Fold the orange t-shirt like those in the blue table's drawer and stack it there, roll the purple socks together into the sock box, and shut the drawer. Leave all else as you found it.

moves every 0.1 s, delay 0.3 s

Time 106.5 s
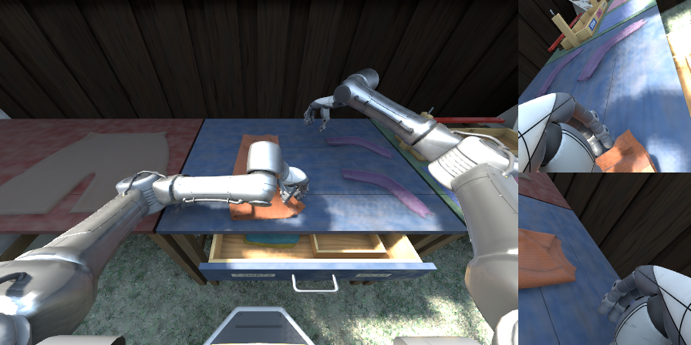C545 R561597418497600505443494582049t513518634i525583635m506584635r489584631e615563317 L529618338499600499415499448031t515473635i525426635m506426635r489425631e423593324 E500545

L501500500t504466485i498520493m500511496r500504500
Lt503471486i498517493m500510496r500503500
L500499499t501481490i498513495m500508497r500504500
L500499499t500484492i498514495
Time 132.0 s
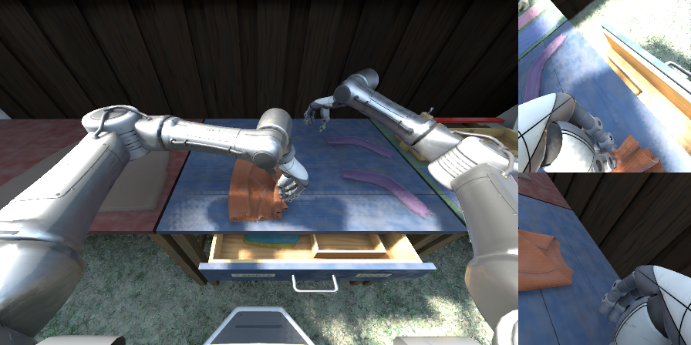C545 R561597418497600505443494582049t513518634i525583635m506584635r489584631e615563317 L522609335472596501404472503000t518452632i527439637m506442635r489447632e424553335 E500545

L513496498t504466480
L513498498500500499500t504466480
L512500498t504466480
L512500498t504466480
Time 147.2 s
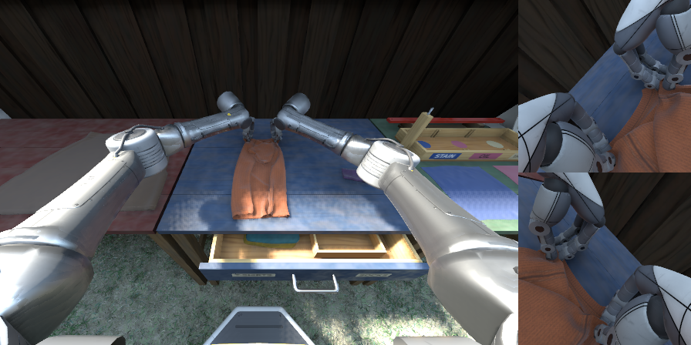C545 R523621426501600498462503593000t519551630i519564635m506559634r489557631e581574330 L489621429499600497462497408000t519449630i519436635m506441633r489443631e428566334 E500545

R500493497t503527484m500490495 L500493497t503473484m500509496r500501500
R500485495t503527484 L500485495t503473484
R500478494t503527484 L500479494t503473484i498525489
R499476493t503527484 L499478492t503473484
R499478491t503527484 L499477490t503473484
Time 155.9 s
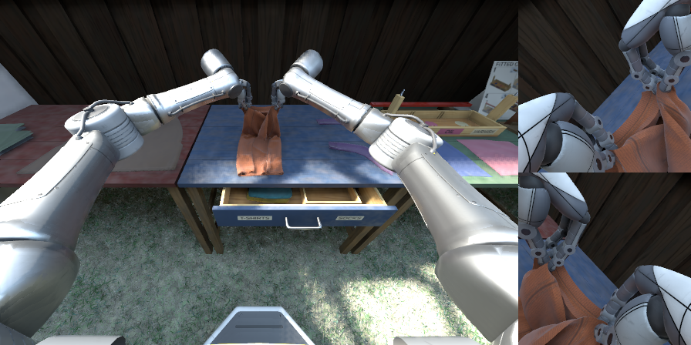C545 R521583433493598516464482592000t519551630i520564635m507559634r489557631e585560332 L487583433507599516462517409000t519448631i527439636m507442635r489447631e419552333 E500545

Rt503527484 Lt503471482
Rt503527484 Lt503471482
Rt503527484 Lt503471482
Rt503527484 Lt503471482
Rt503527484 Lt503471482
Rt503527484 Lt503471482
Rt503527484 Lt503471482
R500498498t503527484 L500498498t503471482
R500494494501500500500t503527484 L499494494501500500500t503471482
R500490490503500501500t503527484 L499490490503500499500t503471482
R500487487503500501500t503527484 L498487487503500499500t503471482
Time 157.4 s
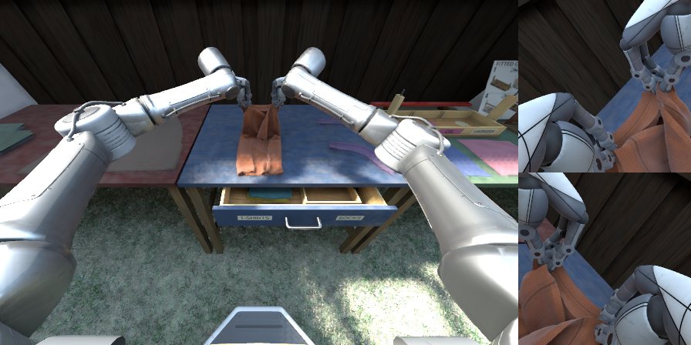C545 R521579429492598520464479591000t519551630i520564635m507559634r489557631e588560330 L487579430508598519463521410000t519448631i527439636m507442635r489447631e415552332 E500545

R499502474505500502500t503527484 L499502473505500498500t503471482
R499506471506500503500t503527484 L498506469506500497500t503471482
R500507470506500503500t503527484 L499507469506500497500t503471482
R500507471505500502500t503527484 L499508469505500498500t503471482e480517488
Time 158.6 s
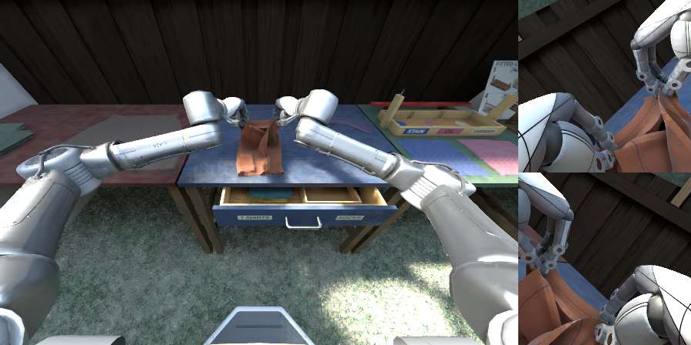C545 R520585403484590541467457584000t519551630i521564635m507559634r489557631e607581317 L485585402516590540466543417000t519448631i527439636m507442635r489447631e392569319 E500545

R500523483504500502500t503527484 L500523483504500498500t503471482
R500524486504500502500t503527484 L501524485504500498500t503470482
R501524487505500502500t503527484 L501524486505500498500t503470482
R501523486505500502500t503527484 L501523485505500499500t503470482
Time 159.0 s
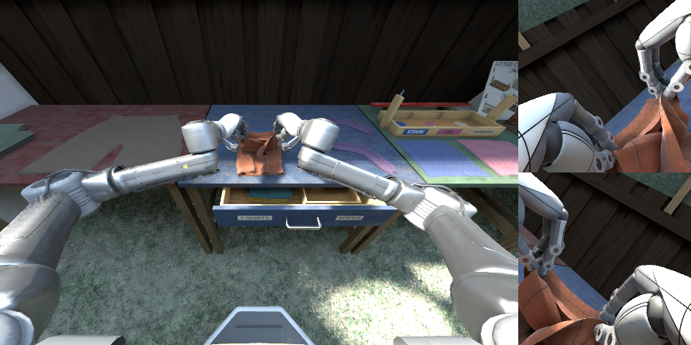C545 R520595393481586548469448580000t519551630i521564635m507559634r489557631e611592309 L485595392519586548468552421000t519448631i527439636m507442635r489447631e388582313 E500545

R501522487504500501500t503527484 L501522486504500499500t503470482
R501514491t503527484 L500514491t503470482
R500505497501500500500t503527484 L500505496501500499500t503470482
R500500499t503527484 Lt503470482
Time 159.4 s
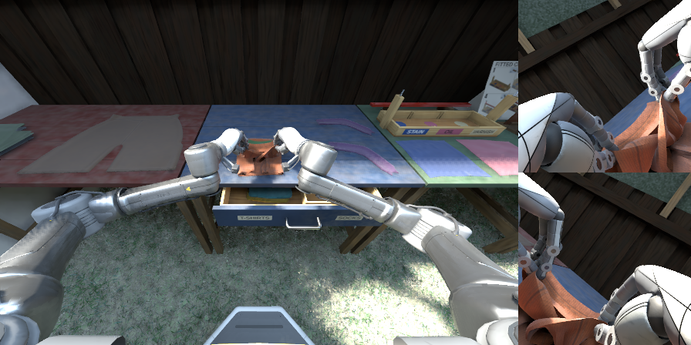C545 R520604388479582554470442576000t519551630i521564635m507559634r489557631e612604300 L486604386521582553469557424000t519448631i527439636m507442635r489447631e388594306 E500545

Rt503527484 Lt503470482
Rt503527484 Lt503470482
Rt503527484 Lt503470482r500501500
Rt503527484 Lt503470482
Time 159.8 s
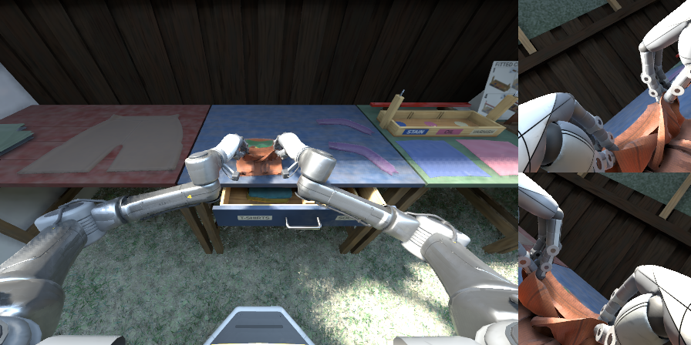C545 R520607387479581555470441575000t519551630i521564635m507559634r489557631e611608297 L486607385522581555469559425000t519448631i527439636m507442635r489447631e388599303 E500545

R500503497501500501500t503527484 L500503497t503470482
R500508493502500501500t503527484 L499508493502500499500t503470482m499512494
R501512490502500501500t503527484 L499512490t503470482e498513489
R501512489502500501500t503527484 L499513489503500499500t503470482i493526488e498512489
R500512490t503527484 L500512490t503470482e499511490
R500512491501500500500t503527484 L500512491t504470482
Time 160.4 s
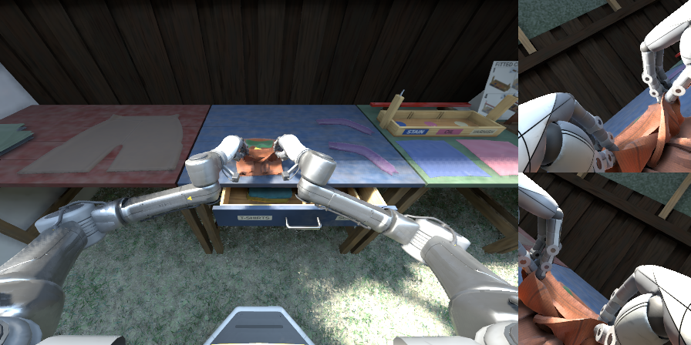C545 R521609386478580556471440575000t519551630i521564635m507559634r489557631e611610295 L486609384523580555470560426000t519448631i527439636m507442635r489448632e387600301 E500545

R500508494t503527484 L500508494t504469481
Rt503527484 Lt504469482i494527487
Rt503527484 Lt504469482
Rt503527484 Lt504469482i494527487
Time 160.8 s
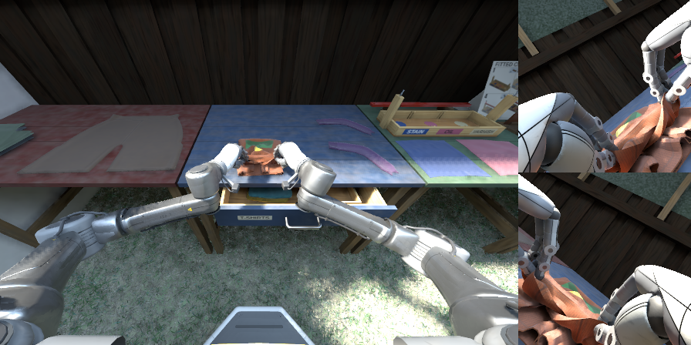C545 R521614382478579557471439573000t519551630i521564635m507559634r489557631e611615290 L486614380523579557470562427000t519448631i526439637m507443635r489448632e387605297 E500545

Rt503527484 Lt504469482r500501500
Rt503527484 Lt504469481
Rt503527484 Lt504469481
Rt503527484 Lt504469481
Rt503526485m499491495 Lt503472483i494526488r500499500
R500498499t500513494i501482493m499496498r500503500 L500498499t501485492i496517493m500505497r500495500
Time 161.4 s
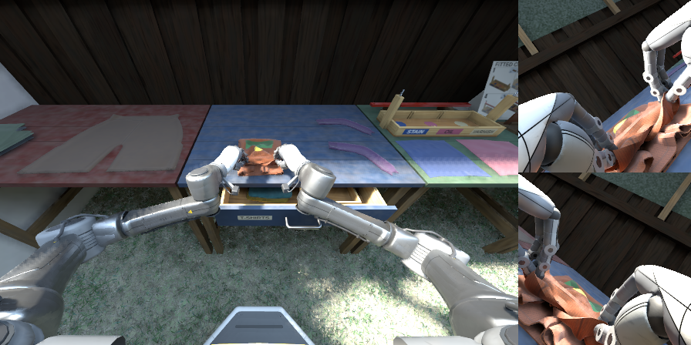C545 R521615382478579557471438573000t519551630i521564635m507559634r489557631e611616289 L486615380523579557470562427000t519447632i526438637m507443635r489448632e387606296 E500545

R500497499t498495502i502493498m500502501r500506500 L500497499t499502500i497508497m500501499r500493500
R501497498t497483504i503503500m501509501r500509500 L499496499t497514503i498499499m500494500r500492500
R501497498t496477504i503508500m501513501r500512500e503496502 L499496498t497520503i498495498m500489500r500492499
R501497498t496478502i503510500m500512500 Lt496525503i498491498m500484500r500491499
R501495497t499496501i501501500m500501500r500501500 L499496497t499506501i500499499m500498500r500497500
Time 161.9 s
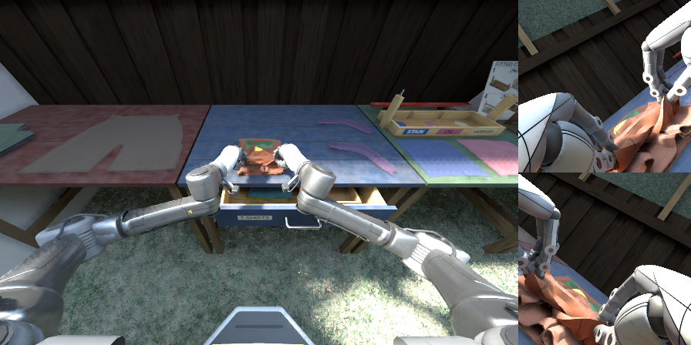C545 R521614381478579557471438573000t519549631i523563636m506560635r489560631e611615289 L486614380523579557470562427000t519449632i526438637m506443635r489443631e387605296 E500545

R502494494499500500500t500501500i500499500m500499500r500501500 L498494494499500501500t500499500i500500501m500501500r500496501
R502492491498500499500t500501500i500502500m500501500r500504500 L497492490498500501500t500498499i501499500m500501500r500495501
R503492489498500499500t499496499i500506500m500505500r500507500 L497492489497500501500t499505499i500493500m500494500r500491500
R503489492497500499500t500499500i500502500m500502500r500502500 L497489492496500501500t500502500i500498500m500498500r500497500
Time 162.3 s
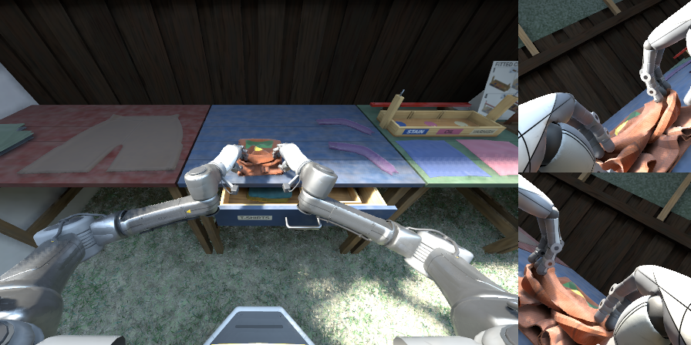C545 R521613381478579557471439573025t515529635i525569635m507570635r489569631e612614290 L485613379523579557470562427020t515469635i524433635m507431635r489435631e386605296 E500545

R503485500493500498500t500497500i500503500m500503500r500502500 L497485500494500503500t499503500i500497500m500497500r500497500
R502481506490500496500t499495500i500505500m500505500r500505500 L498481506491500504500t499504500i500495500m500495500r500496500
R502479508489500495500t499493500i500508500m500508500r500508500 L499479508489500504500t499508500i500491500m500491500r500491500e499462526
R501478507489500495500t499494500 L499478507489500504500t499509500i500491500m500491500r500491500
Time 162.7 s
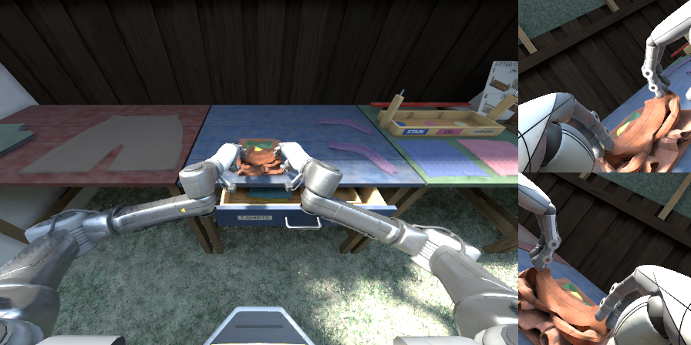C545 R522610378479581555471441575029t515528634i525573635m507573635r489574631e615611291 L484610376522581554469558425024t515470634i525429635m507429635r489428631e384602297 E500545

R501478506490500496500 L499478507490500505500t499506500
R501481505491500496500e500468521 L499481505491500504500
R501489503 L499489502
L500495500
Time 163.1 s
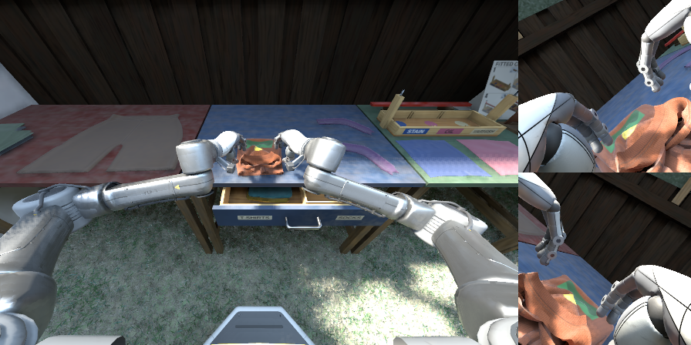C545 R523602380484590541467456584042t514522634i525580635m507580635r489581631e616598301 L483602378517590540466544417040t514477634i525421635m507421635r489420631e384587306 E500545

hold
hold
hold
R499499501496500499500t500497500i500503500m500503500r500503500 L500499501496500502500t499503500i500496500m500497500r500497500
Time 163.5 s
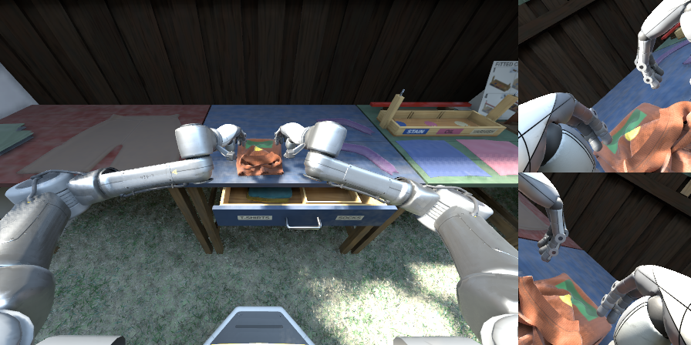C545 R524598381487593535466463586044t514521634i525580635m507581635r489581631e616590307 L483598380514593535465538414043t514479634i525420635m507419635r489419631e384580311 E500545

R497499502493500497500t499494500i500506500m500506500r500506500 L501499503493500503500t499507500i500493500m500493500r500493500
R496498504491500496500t499491500i500509500m500509500r500509500 L501498504491500504500t498510500i500490500m500490500r500490500
R497498504491500496500t498489500i500511500m500510500r500511500 L501499503491500504500t498511500i500489500m500489500r500489500
R497497504491500497500t498489499i500511500m500511500r500511500 L501498503491500504500t498511499i500489500m500489500r500489500
R497498503491500497500t498489499i500511500m500511500r500511500 L502498503491500503500t498511499i500489500m500489500r500489500
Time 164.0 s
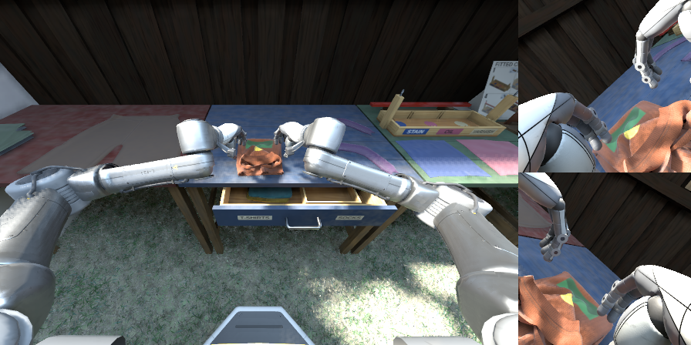C545 R523599382488595530465467588049t513519634i525583635m507583635r489584631e615588309 L483598380512595530464533412049t513482634i525416635m507416635r489416631e385577313 E500545

R497498503491500497500t498490500i500510500m500511500r500510500 L501498503491500503500t498510500i500491500m500490500r500490500
R497498503491500496500t499493500 L501498503492500504500i500494500m500494500
R496498504492500496500 L501498503492500504500e509483510
R497499504492500496500 L501498503491500504500
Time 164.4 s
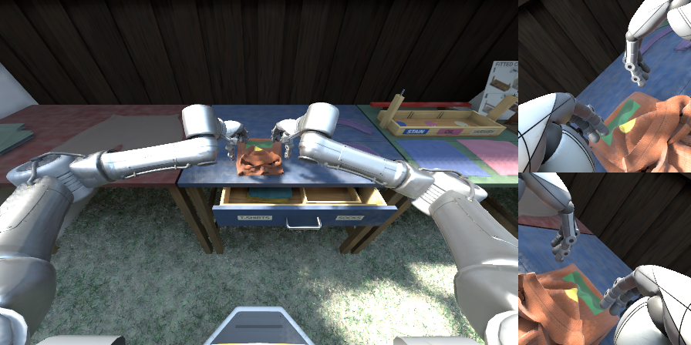C545 R522598383493598517464481591075t511506634i525597636m507597635r489597631e611582314 L483599381507598517463519409076t511495634i525402635m507402635r489402632e388571317 E500545

R497499504491500497500 L501498503491500504500
R497499503492500497500 L502499503492500503500
R498505502494500497500 L502505502494500502500
R499512501 L501512501
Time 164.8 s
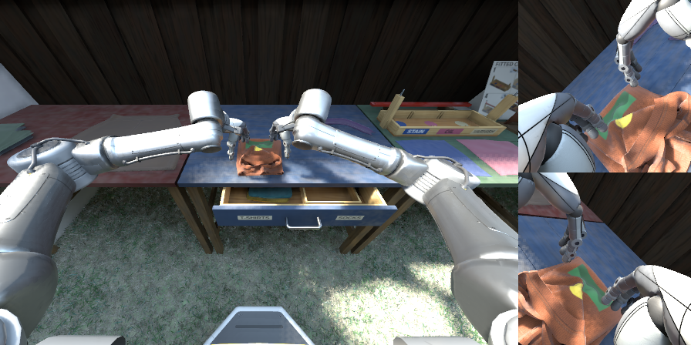C545 R521598384498600506464493593088t510499634i525603636m507604635r489604631e607576319 L483599382502600506462507408089t510502634i525397635m507397635r489396632e392564320 E500545

R499516500499500499500 L501516500499500501500
R499516500499500500500 L501516500499500501500
R499516499499500500500 L501516499
R499515499499500500500 L501516499499500500500
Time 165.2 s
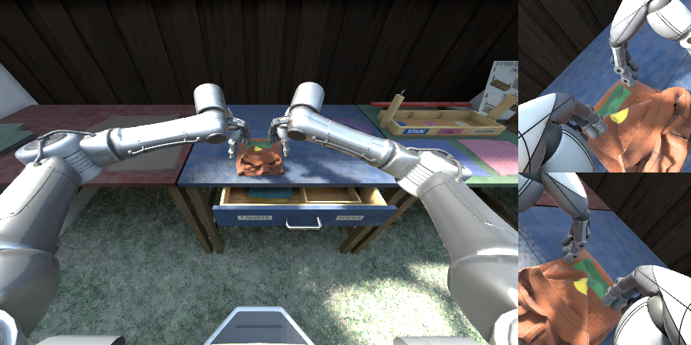C545 R520600385502600496463505593088t510499634i525603636m507604635r489604631e603574322 L484600383499600496462495408089t510502634i525397635m507397635r489395632e395563323 E500545

R500510494 L500510494
R500504488e503501498 L500504488
R501501485 L500500484
R500500484 L500500484
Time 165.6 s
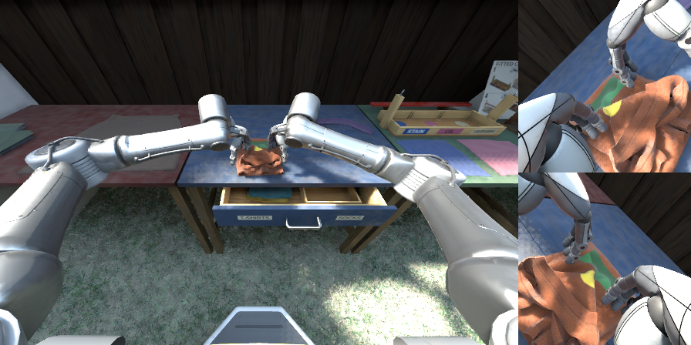C545 R520608386502600494463506593088t510499634i525603636m507604635r489604631e603578321 L484608383498600494462493408089t510502634i525397635m507397635r489395632e396567322 E500545

R500500485 L500500486
R500500486 L501501486
R500500485 L501501485
R500501484 L500501484
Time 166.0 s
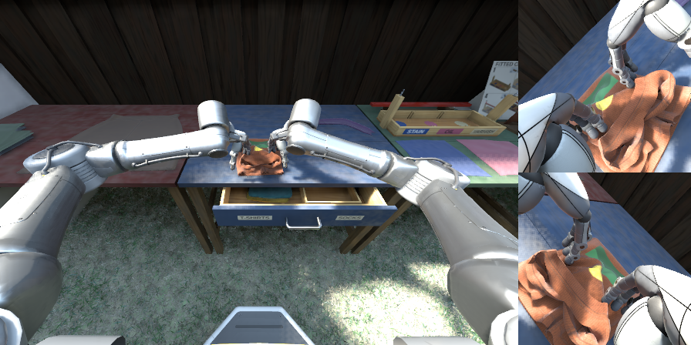C545 R520609381502600494464506593088t510499634i525603636m507604635r489604631e605579319 L484609378498600494462494408089t510502634i525397635m507397635r489395632e394568321 E500545

R501502485 L500501485
R501503486 L500502486
R501503486 L501504487
R501504486 L501504487
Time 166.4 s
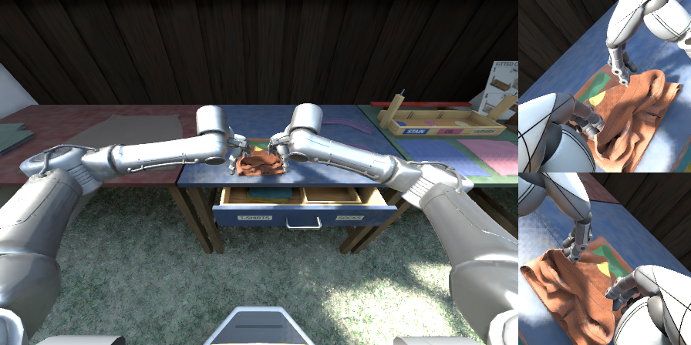C545 R520610375502600494463506593088t510499634i525603636m507604635r489604631e607580317 L484610372498600494462494408089t510502634i525397635m507397635r489395632e392569320 E500545

R500504485 L501504486e499500499
R500503485 L501503486e499500499
R500503486 L501504487
R500504488 L500504488
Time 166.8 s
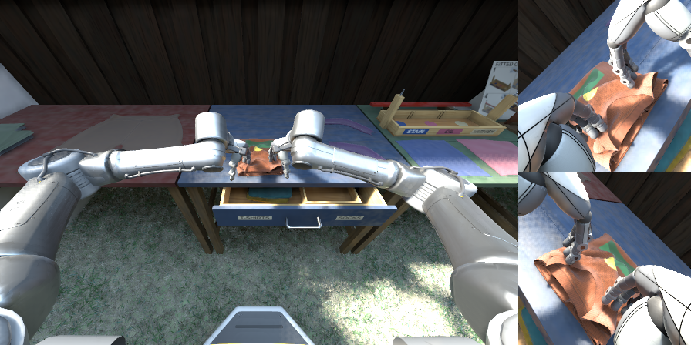C545 R520612369502600494463506593088t510499634i525603636m507604635r489604631e609582316 L484612367498600494462494408089t510502634i525397635m507397635r489395632e391571319 E500545

R500505488 L500504489
R500504489 L500503490
R500502492 L500502493
hold
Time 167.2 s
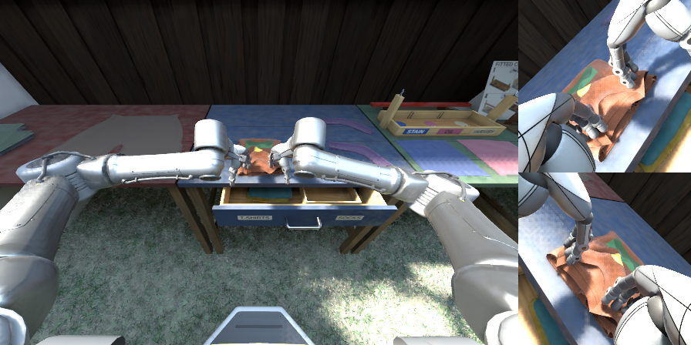C545 R520613364502600494463506593088t510499634i525603636m507604635r489604631e610584314 L485613363498600494462494408089t510502634i525397635m507397635r489395632e390572318 E500545

hold
hold
hold
R502500500 L498500500
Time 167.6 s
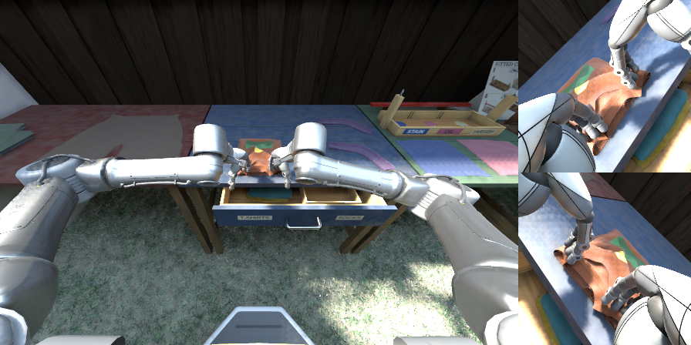C545 R520615361502600494463506593088t510499634i525603636m507604635r489604631e611586313 L484615360498600494462493408089t510502634i525397635m507397635r489395632e390573317 E500545

R504502501 L496502501
R506503501 L495503501
R506502501 L495502501
R506501501 L494501501
R506500501 L493500501
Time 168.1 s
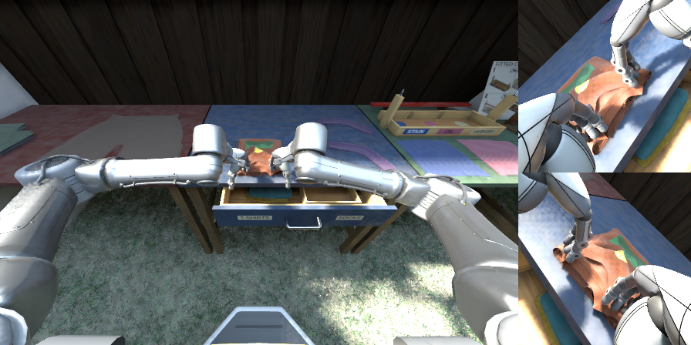C545 R521615361502600494463507593088t510499634i525603636m507604635r489604631e611586313 L484615360498600494462493408089t510502634i525397635m507397635r489395632e389573317 E500545

R507499500 L493499501
R507497500t500502500i500499500m500498500r500499500 L493497501i500502500m500502500r500501500
R508490502t501504500i500496500m500495500r500495500 L493490502501500500500t501497500i500505500m500505500r500504500
R508483504502500500500t500511501i499495501m500497500r500494500 L492482503502500500500
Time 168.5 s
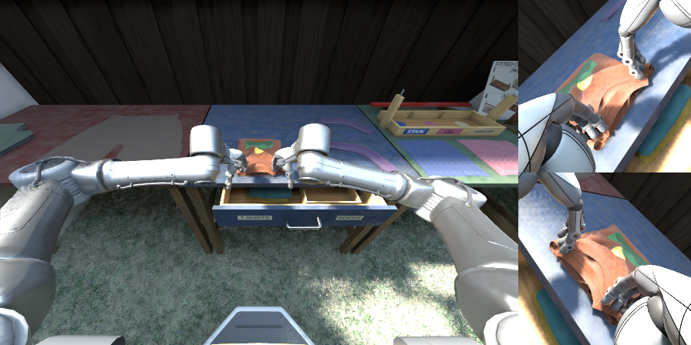C545 R523616362502600494463507593088t510499634i525603636m507604635r489604631e613586311 L482616361498600494462493408089t510502634i525397635m507397635r489395632e387573315 E500545

R508478505t500501500i499500500r500499500 L492478504502500500500t501497500r500504500
R508477504502500501500t500502500i500498500m500497500r500499500 L492478505502500499500t501496500i500502500m500502500r500504500
R508478505503501501500t500502499i500495499m500494500r500496500 L492479506502499499500t501493500i500505500m500505500r500507500
R508481506503501501500t501507500i501491500m500490500r500492500 L492480506503499499500t502491500i500506500m500505500r500509500
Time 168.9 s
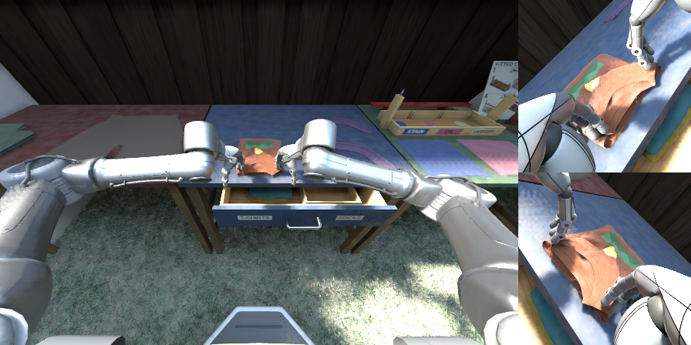C545 R526614363502600494463506593083t511502634i525601636m507601635r489601631e616583310 L479614362498600495462494408084t510500634i525400635m507400635r489398632e385571314 E500545

R508481507503502501500t501504500i500491500m500495500r500495500 L492481506503499499500t501491500i500506500m500505500r500504500
R508481507503502501500t501504500i500496500m500495500r500495500 L492481507503498499500t501497500i500506500m500505500r500505500
R508481506503502501500t500503500m500499500r500496500e507489499 L492481507503498499500t500497500m500505500
R508482506503501501500t501514499i500494499m500495499 L493482506503499499500t500493500i500505500m500503500
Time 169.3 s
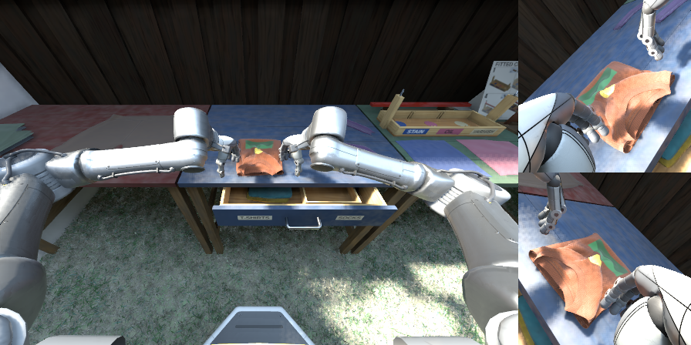C545 R530604366501600499464502593071t512508634i525595635m507595635r489596631e618579310 L475604365499600498463498407071t511493634i525405635m507405635r489406632e382566313 E500545

R505488504502501501500t500501500i500499500m500499500r500499500 L495489503502499499500t500500499i500501500m500501500
Rt500504500i500497500m500498500r500499500 Lt500498500i500502500m500501500
R500499499t499495500i500502500 Lt500502500i500499500
Ri500501500 L500499499t500501500
